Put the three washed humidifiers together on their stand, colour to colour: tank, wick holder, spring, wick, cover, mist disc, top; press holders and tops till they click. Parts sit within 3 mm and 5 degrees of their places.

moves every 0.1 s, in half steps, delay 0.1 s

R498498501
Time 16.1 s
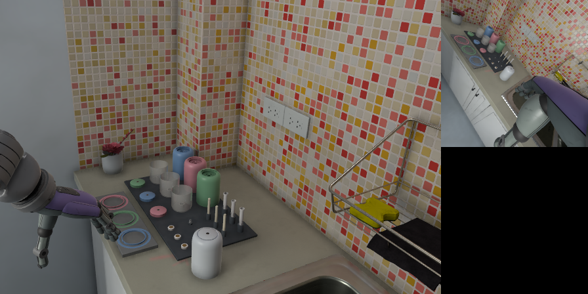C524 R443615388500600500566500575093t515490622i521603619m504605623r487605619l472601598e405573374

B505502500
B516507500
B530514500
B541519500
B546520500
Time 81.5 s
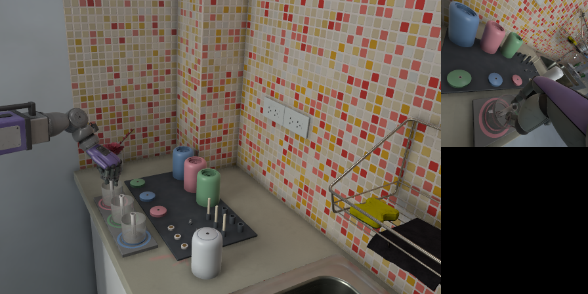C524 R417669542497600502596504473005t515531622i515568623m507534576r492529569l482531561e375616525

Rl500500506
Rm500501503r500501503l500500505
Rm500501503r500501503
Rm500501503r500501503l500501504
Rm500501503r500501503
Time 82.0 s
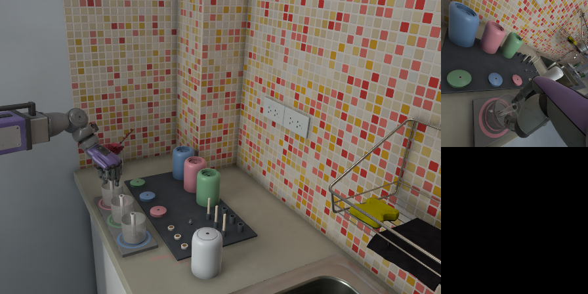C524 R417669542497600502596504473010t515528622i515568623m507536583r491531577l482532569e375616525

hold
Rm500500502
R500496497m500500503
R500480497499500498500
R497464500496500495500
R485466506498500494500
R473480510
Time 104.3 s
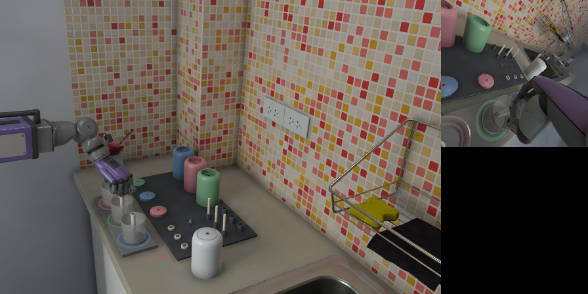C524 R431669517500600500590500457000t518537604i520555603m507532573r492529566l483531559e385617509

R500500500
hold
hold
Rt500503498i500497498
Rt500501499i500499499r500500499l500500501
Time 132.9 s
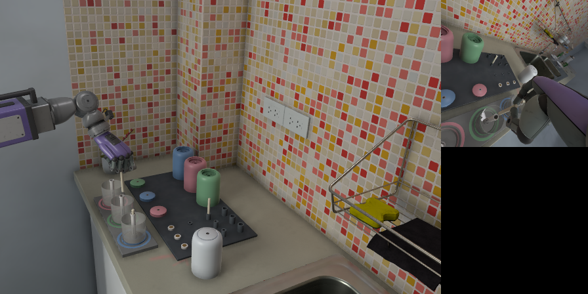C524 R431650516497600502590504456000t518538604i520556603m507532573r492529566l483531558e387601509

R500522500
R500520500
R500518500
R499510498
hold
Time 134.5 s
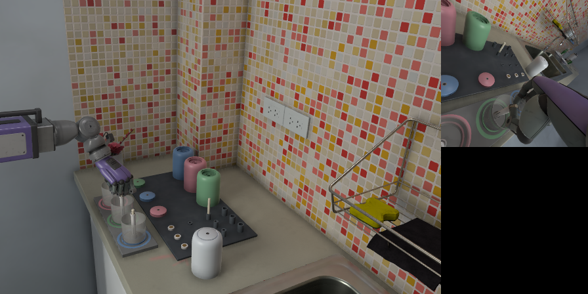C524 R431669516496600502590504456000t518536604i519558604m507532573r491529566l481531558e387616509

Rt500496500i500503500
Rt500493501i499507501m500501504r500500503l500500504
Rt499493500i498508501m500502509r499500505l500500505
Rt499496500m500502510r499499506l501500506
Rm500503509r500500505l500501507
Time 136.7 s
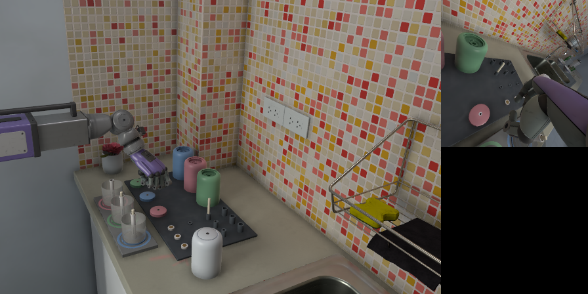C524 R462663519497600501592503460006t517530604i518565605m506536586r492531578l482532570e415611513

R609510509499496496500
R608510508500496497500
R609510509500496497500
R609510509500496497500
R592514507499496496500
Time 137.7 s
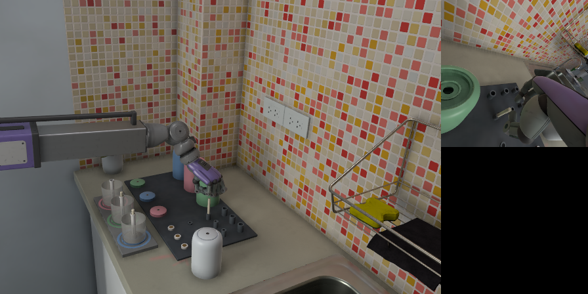C524 R499669523500600500593500464006t517530604i518565605m506536586r492531579l482532570e449618518

hold
R500510500500498500500
R500522500t500502500i500498499
R499528498t500505500i501495499
R497524500
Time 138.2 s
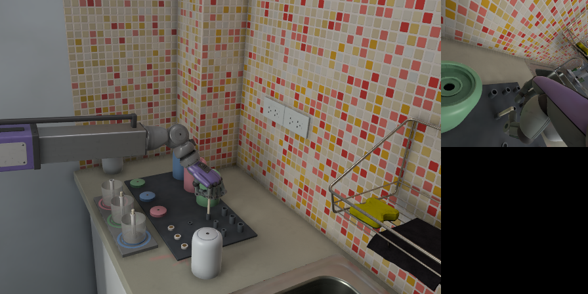C524 R499673523500600500594500465003t517532604i518564605m506536586r492531579l482532570e449621518

R497514500i501495499
Rt500502500i500495499
Ri500495499
R499498498t500502500i500495499
Rt500503500i501495499
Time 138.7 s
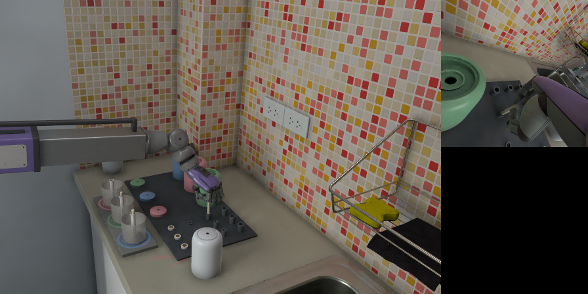C524 R499675523500600500594500465000t517536604i519556604m506536586r492531579l482532570e449623518

Rt500501499i500499499r500500499
Rt501503497i501497497m500498497r500499497l501500497
Rm500498496r500499496l502499496
Rt501504498i501496498m500498496r500499496
Rt500503499m500498496r500499496l501499496
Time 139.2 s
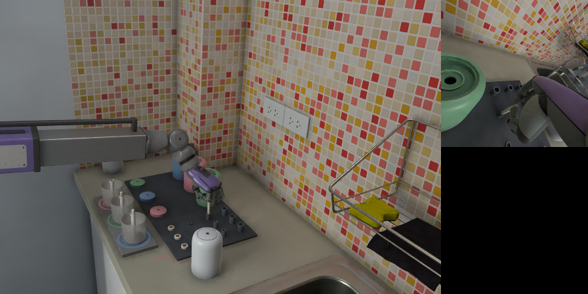C524 R499675523500600500594500465000t518537603i520556603m506535583r492530575l483531567e449623518

Rm500498496r500499496l501499496
R499486498m500499496r500499496l501499496
R499464498i501495497m500499496r500499496l501500497
R491444502m500499496r500499496
R478436504
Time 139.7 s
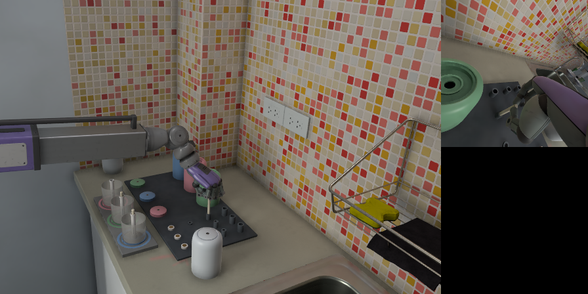C524 R498670523500600500594500465000t518537604i520556603m506533577r492529570l483530561e448618518

R453440510500498500500m500500497r500500496l500501498
R426448515500494500500
R405454520500494500500
R397454522500494500500m500500498r500500497
R397456522500494500500
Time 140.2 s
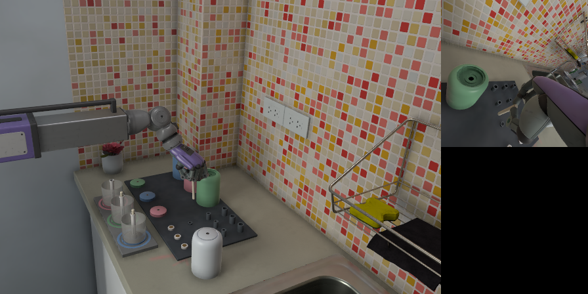C524 R480657527500600500595500468000t518537604i520556603m506533574r492529567l483531559e431607520

R399458522500494500500
R413462520501494502500
R430470517500494503500
R456480510
R478490504
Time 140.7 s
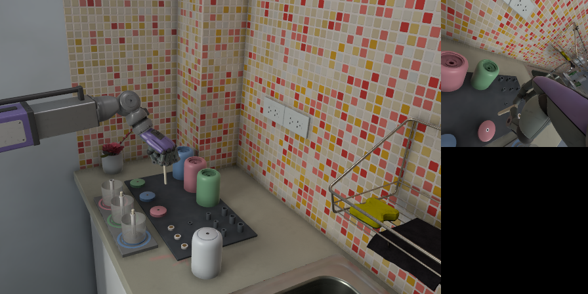C524 R461649532500600500596500473000t518537604i520556603m506532573r492529566l483531559e412600521

hold
hold
hold
R472498503
R443498510
R409496518500500503500
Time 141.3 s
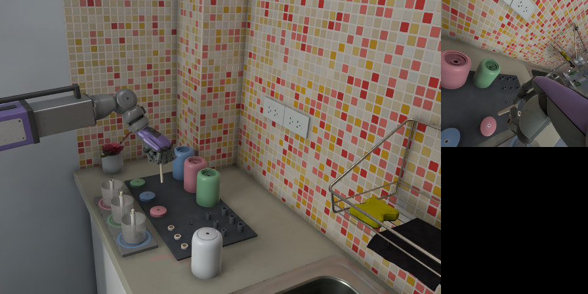C524 R457649533500600500596500473000t518537604i520556603m506532573r492529566l483531559e407600522

R392496522
R383496524500500503500
R382498522500500503500
R388498520498500504500
R404500518
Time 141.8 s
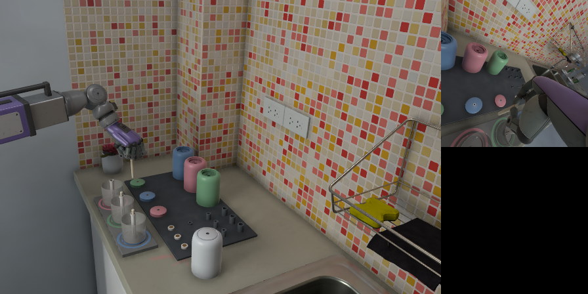C524 R430648538498600499596501473000t518537604i520556603m506532573r492529566l483531559e383600525

R433508514501500504500
R465518506
R487524502
R497524500
R499522498
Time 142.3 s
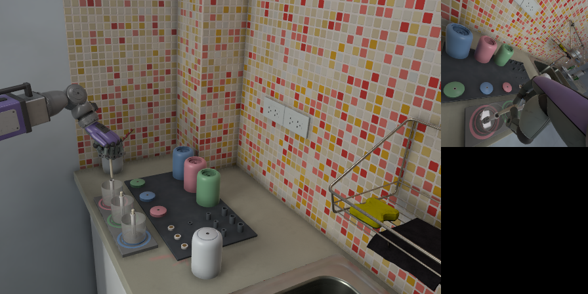C524 R418652541497600499596503473000t518537604i520556603m506532573r492529566l483531559e375603526

R500520497
hold
R500504497
hold
hold
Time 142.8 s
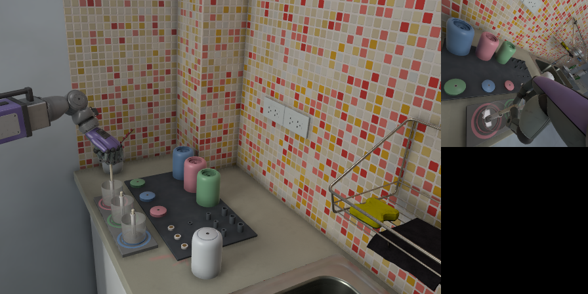C524 R418655541496600499596503473000t518537604i520556603m506532573r492529566l483531559e375605526

hold
R500524500
R500552500
R499564498
R500558497i500497498
R500536497t500501499i500499499r500500499
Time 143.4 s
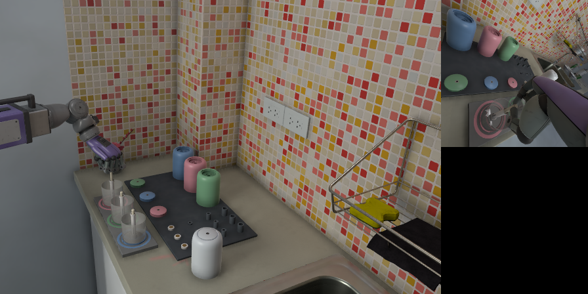C524 R418665541496600499596503473000t518537604i520556603m506532573r492529566l483531559e375614526

Rt500499500i500501500r499500500
Rr499500500
Rt500498500r500500499
Ri500501500r500500499
Rt500496501i500503501
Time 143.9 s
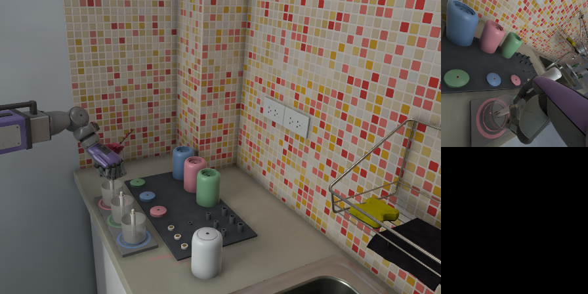C524 R418668541496600499596503473000t518536604i520557604m506532573r492529567l483531559e375616526

Rt500493500i499508502m500501504r500500503l500500502
Rt500493500i499509501m500502508r500500505l500499505
Rt499496499i498506500m500503509r500500505l500500505
Rt500499500m500502508l500500506
Rm500502506r500501503l500500505
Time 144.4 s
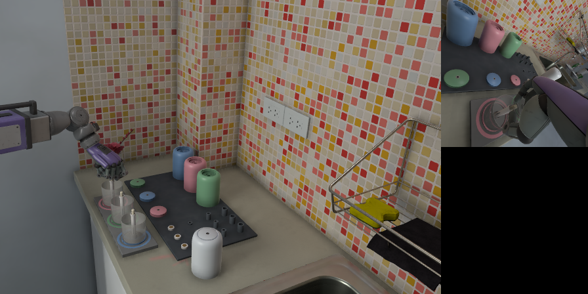C524 R418668541496600499596503473007t517528604i518566605m506535581r492529572l483531563e375616526

Rm500501503r499501503l500500505
Rm500501503r499501503l500501502
Rr499501502l500501502
Rr500501502l500501502
Rr500501502
Rr500501501l500501502
R500484500
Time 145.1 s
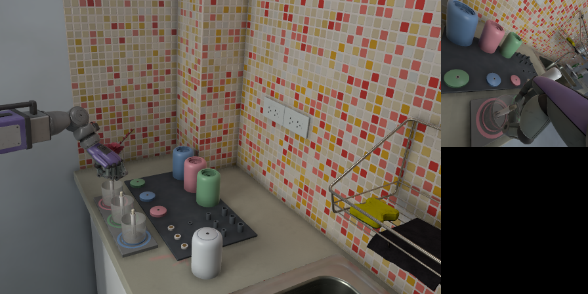C524 R418668541496600499596503473008t518528604i518567605m507536586r491531578l482531569e375616526

R502458499
R522446509500498500500
R557456527500496500500
R589474544499494498500
R602484551500492497500
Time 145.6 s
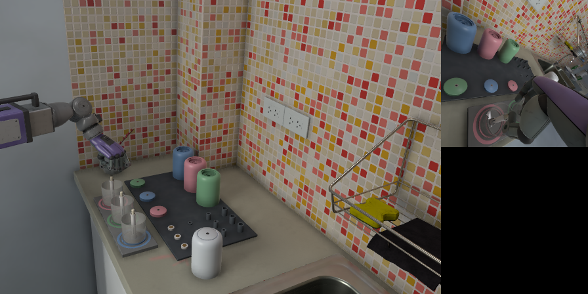C524 R425660544496600499597503475008t518528604i518567605m507536586r491531578l482532570e384608531

R605488552502492496500
R608490552503492498500
R608490552502492499500
R608490552500492497500
R606488553502492496500
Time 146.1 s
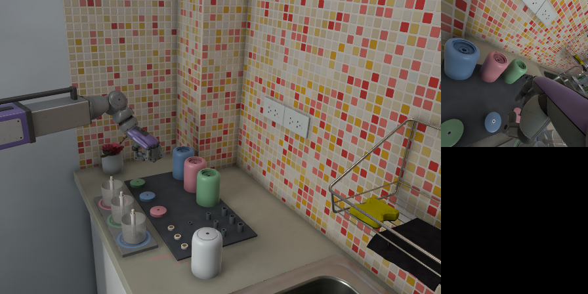C524 R451657558497600499598503481008t518528604i518567605m507536586r491531578l482532570e409606544

R606488553502492496500
R606488553502492496500
R605490552502492496500
R592496544503492498500
R567510533
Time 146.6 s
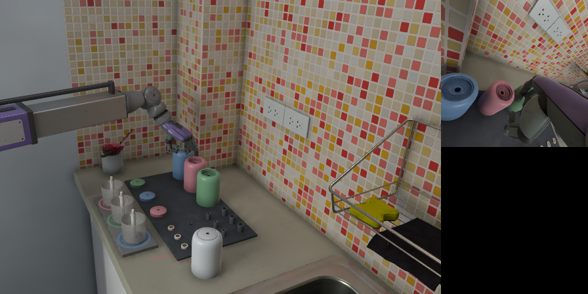C524 R478655571499600499599501488008t518528604i518567605m507536586r491531578l482532570e433605556

R537516517502496499500
R515508507500498497500
R503500500
R499498498
hold
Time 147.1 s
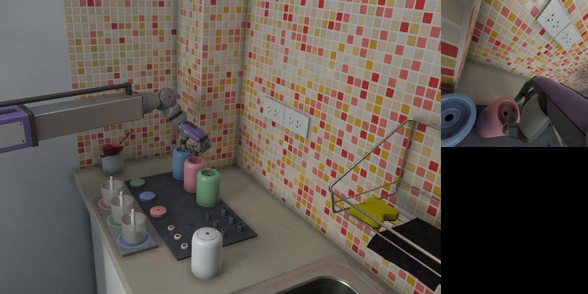C524 R485657575500600500600500490008t518528604i518567605m507536586r491531578l482532570e438607558

Ri500500501
Rt500498504i499504506m499502504
Rt501488512i499515513m498514520
Rt500475516i502527514m498534533
Rt499468513i503530508m498553530
Rt497473506i505522501m501551516
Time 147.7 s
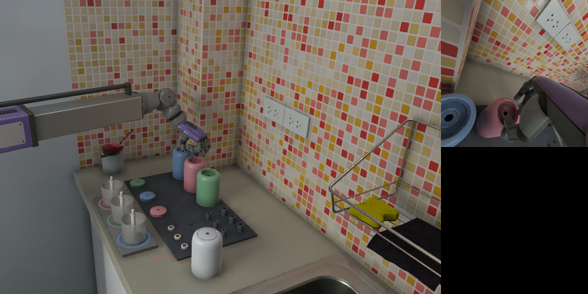C524 R485657575500600500600500490046t518511619i518587620m504558613r491531578l482532570e438607558

Ri505511498m502535504
Rm502519500
Rt499498500
R499500498
R499516498
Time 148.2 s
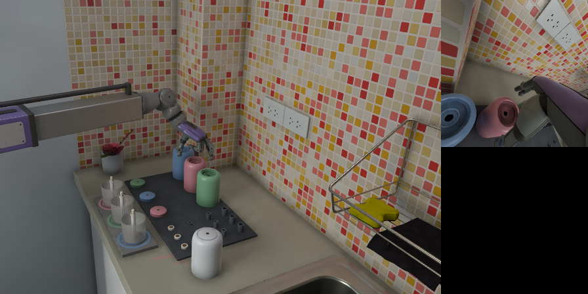C524 R485657575500600500600500490093t515490622i523604619m506605623r491531578l482532570e438607558

R499532498t500502500i500498501m500498500
R499542498t500506500i500495502m500495500
R499540498t500509500i500493502m500491500
R498524497t500510500i500491502m500490500
Rt500511500i500490502m500489500
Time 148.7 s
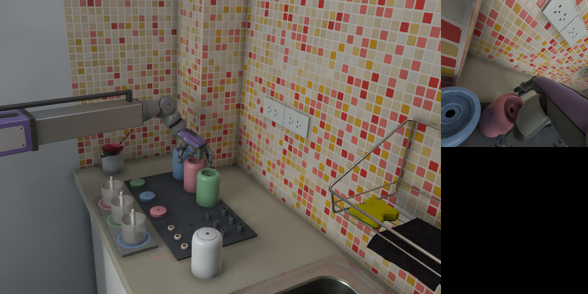C524 R485666575500600500600500490086t515497622i523598621m506598623r491531578l482532570e438615558

R500498497t500505500m500495500
Rt500501500i500492501m501500500
Rt500508500i500490501m500498500r500500498l501500500
R499498498t500516500i500488501m500494500r500499496l501499497
Rt501522499i499486501m500491499l502499496
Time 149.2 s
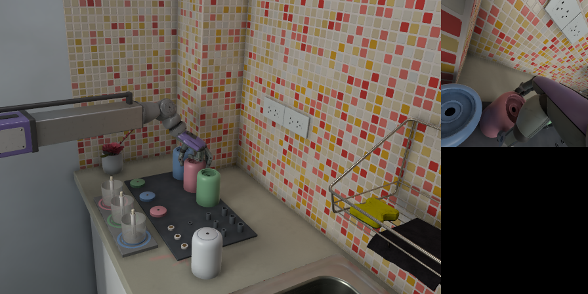C524 R485666575500600500600500490076t515501622i524591622m506592623r491531577l482532569e438615558

Rr500499496
Rt502522499i498485501m500491500r500499496l502500496
Rt502521499r500499496l502500496
Rr500499496
R495486496r500499496l501499496
R487464492
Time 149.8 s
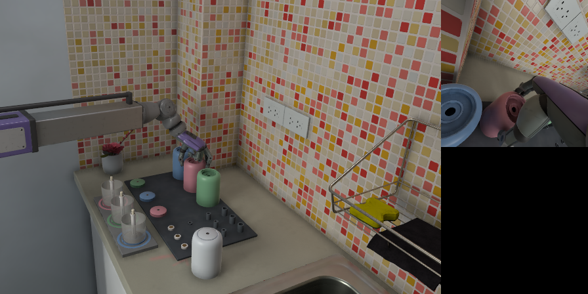C524 R485666575500600500600500490074t515501622i524591622m506591623r492529571l484531562e437614557

R463446480500502500500r500499496l500500497
R429444465r500499496
R406448453500504500500
R398452449500504500500t502521499r500500496l500501498
R396452447500504500500
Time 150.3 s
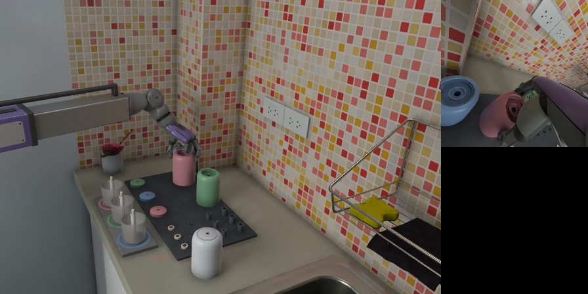C524 R470655568500600500599500488074t515501622i524591622m506591623r492528567l483531558e421604549

R395452446500504500500
R395452448
R395452448500504503500i499486501m500492499r500501498
R395452448500504503500
R396452447498504501500
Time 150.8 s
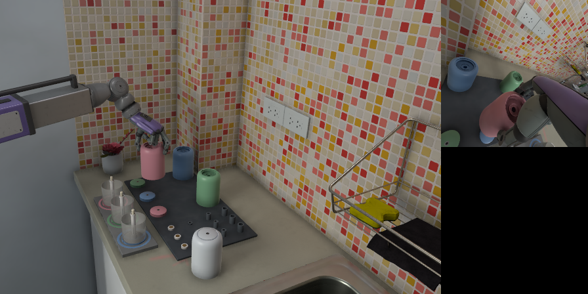C524 R445643555500600501599500485075t516501622i524591622m506591623r492529564l483531556e396595536

R396452447498504501500
R396454447498504501500
R411472456
R439506468498502501500
R467524482
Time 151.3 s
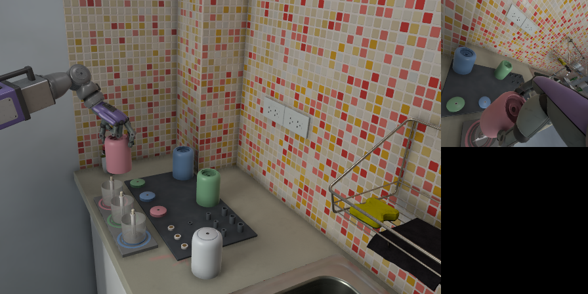C524 R421634543501600500598499482075t516501622i524590622m506591623r492529564l483531556e375590525

R487518492
hold
hold
hold
R503522498501500502500
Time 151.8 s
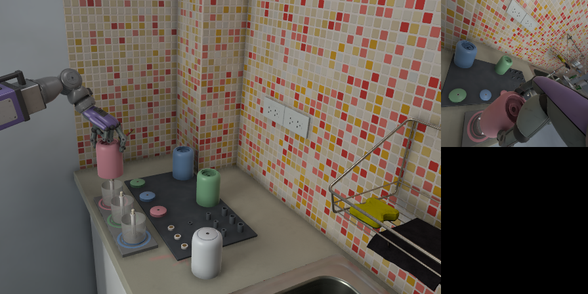C524 R418638542500600500598500482075t516501622i524590622m506591623r492529564l483531556e374592525

R505546496503500500500
R503558498
R502552499
R500552500
R500556497
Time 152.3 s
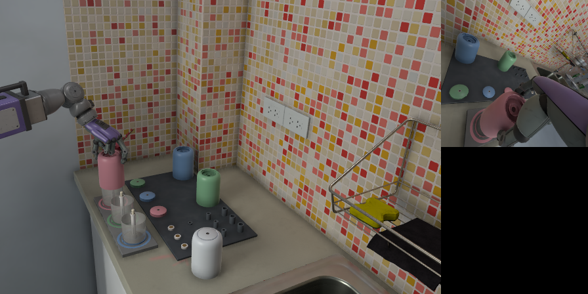C524 R419650542500600501598500482075t516501622i524590622m506591623r492529564l483531556e374602524

R500562497
R500562497
R499550498
R499534498t501516500i498490501m501494500
R499516498t500505500i499497500m500498500r500500499
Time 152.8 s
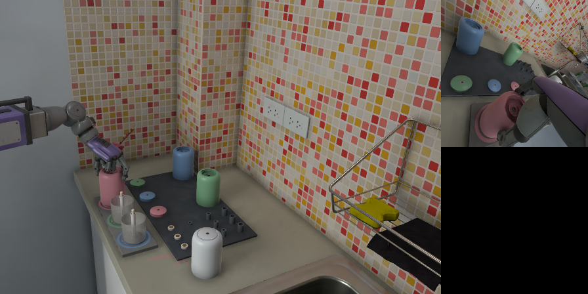C524 R418664542500600501598500482075t516501622i524591622m506591623r492529564l483531556e374613524

Rt500499500i500501500m500501500r500500501
R500498497r499500500
Rt500499500m500501500r500500499
Rt500499500i500501500r500500499
Rt500497500i500502500m500503500r501500500l500500501
Rt500493500i500507498m500506500r500500503l500500502
Rt499491499i500509497m500509500l500499506
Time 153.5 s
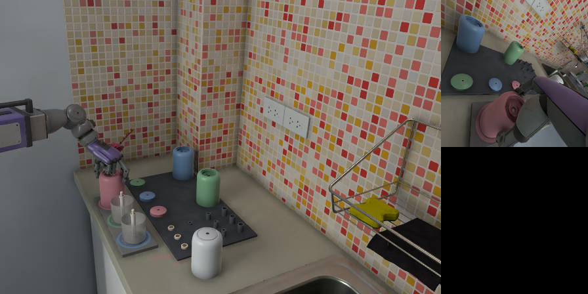C524 R418665542500600501598500482082t516498622i524594622m506594623r493529565l483531556e374614524

Rt499494500m500508500r499501509l500500509
Rt500498500i500503499l499501510
Rt500501500
Rt500502500r500501503l500501506
Rr500501503
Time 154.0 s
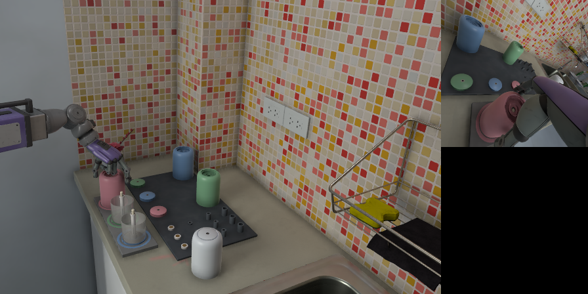C524 R418665542500600501598500482093t515492622i524602620m506603623r492530575l482532568e374614524

Rl500501502
Rl500501501
hold
Rl500500501
R499486498
R499460498
R516446501500502500500t500498500i500502499m500502500
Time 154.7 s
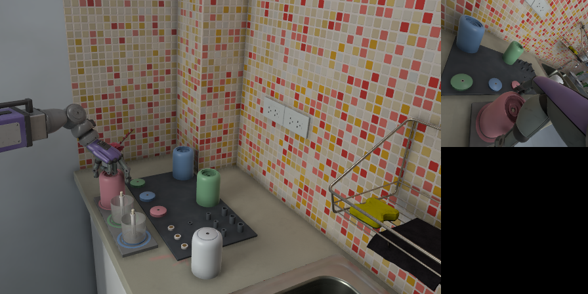C524 R418663542500600501598500482093t515492622i524602620m506603623r492531578l482532570e374611524

R542446504
R573462508500502500500
R597480510500502500500
R610496511500504500500
R614500513
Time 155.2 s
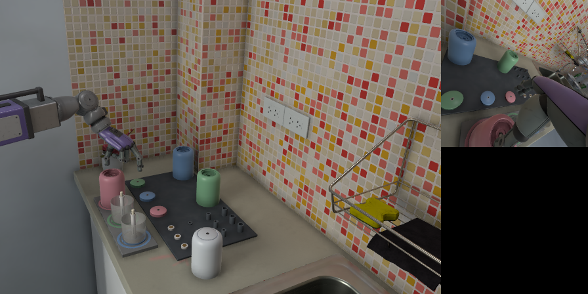C524 R434654544499600500598501480093t515490622i524604619m506605623r492531578l482532570e391604528

R612500514500504497500
R613500511500504497500
R616500512499504498500
R614498513500504500500
R614498513
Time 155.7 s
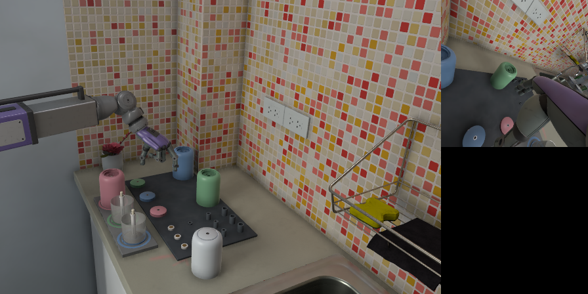C524 R462654547499600500597501477093t515490622i524604619m506605623r492531578l482532570e418604535

R614498513500504497500
R613500511500504497500
R613500511500504497500
R594506510
R568516507502502499500
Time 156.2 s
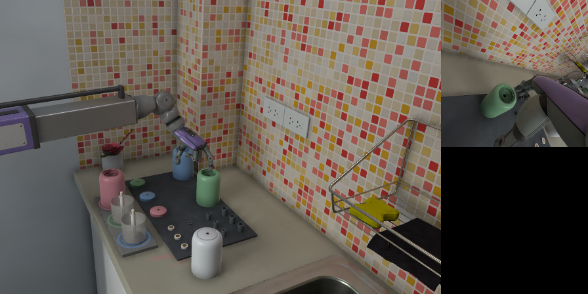C524 R491654551500600500597500474093t515490622i524604619m506605623r492531578l482532570e444605541

R538518504
R516510501
R502500499499500498500
hold
R497498500
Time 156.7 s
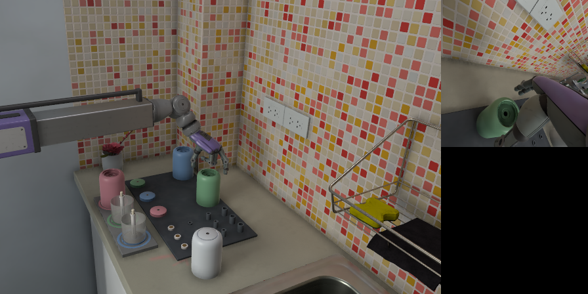C524 R498657552500600500596500473093t515490622i524604619m506605623r492531578l482532570e449607542

hold
hold
R499516498
R499534498t500502500i499498501m500498500
R499544498t500505500i499495502m500495500
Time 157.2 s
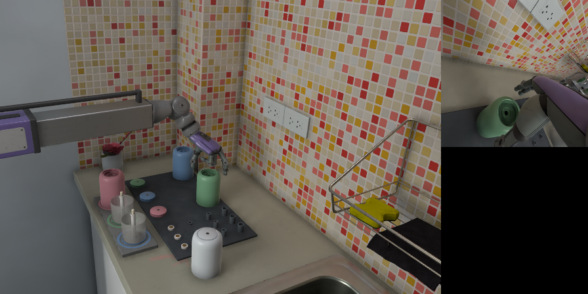C524 R498661552500600500596500473093t515491622i524604619m506605623r492531578l482532570e449610542

R497538500t500508500i500492503m500492500
R497522500t500510500i500491503m500490500
R499508498t500511500i500491502m500489500
Rt500502500i500499500m500499500
Rt500505500i500499500m500499500r500500498l501500499
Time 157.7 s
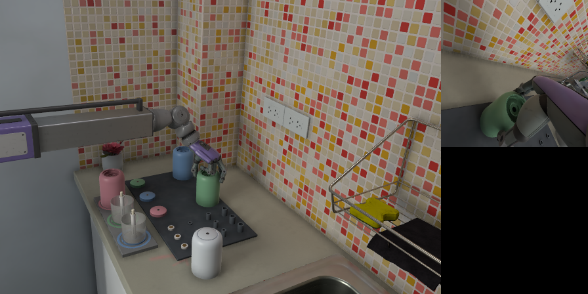C524 R498666552500600500596500473078t515501622i524594622m506593623r492531578l482532570e449615542

Rt500513501i500496501m500497500r500499496l502499496
Rt501518500i499492501m500493500
Rt501516500m500493500r500499496l502499496
Rt501519499i499487502m500487500r500499496l502499496
Rr500499496l501499496
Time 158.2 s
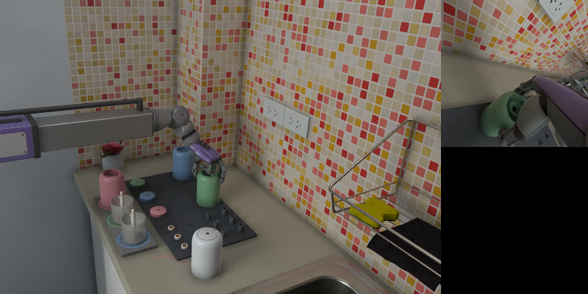C524 R498666552500600500596500473075t515503622i524593622m506594623r492530573l483531565e449615542

Rt501520499r500499496l501499496
Rm500490499r500499496l501500497
R492486496i500491501r500499496l501500497
R486464491r500499496l500500498
R463448480500502500500i499491501r500499496l500500498
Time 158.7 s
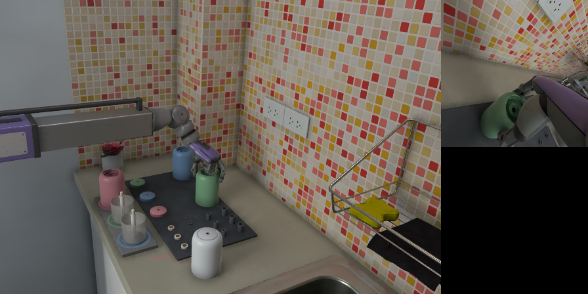C524 R497664552500600500596500473075t515502622i524591622m506592623r492528568l484530559e448613541

R431444464500504500500
R407448452500504500500
R398452446500504500500r500501498l500501499
R398452446500504500500
R398452446
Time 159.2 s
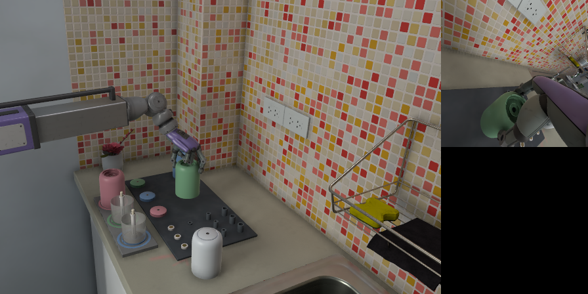C524 R476651541501600500595499470075t515502622i524592622m506592623r492528565l483531557e427602531

R398452446500504503500r499501498
R398452446500504503500
R397452444500504500500
R398452446500504500500
R397452444498504501500
